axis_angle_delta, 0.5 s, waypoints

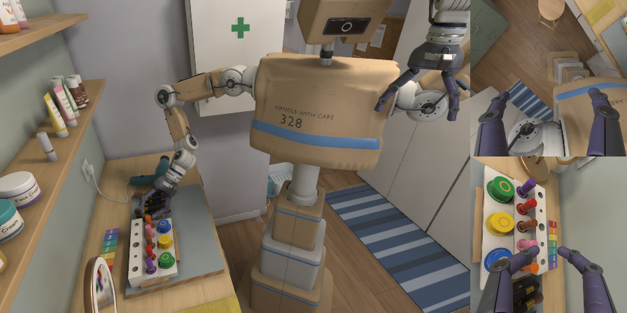R 339 -502 941, 73 -28 -63, 38 -60 71, 28, tips 0 -23 146, 0 22 147. L 169 226 1387, 0 0 -100, 0 -100 0, 126, tips 0 75 146, 0 -74 147. Base. Camera 844 52 1620, -78 -32 -54, -38 93 -1

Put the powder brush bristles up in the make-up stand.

right position: 0.4 -0.3 0.0; rotation: 0.08 -0.91 -0.40 3.8; gripper: 2.9; thumb: 0.0 0.0 0.0; index: 0.0 0.0 0.0
left position: 0.0 0.0 0.0
base: 0.0 0.0 0.0
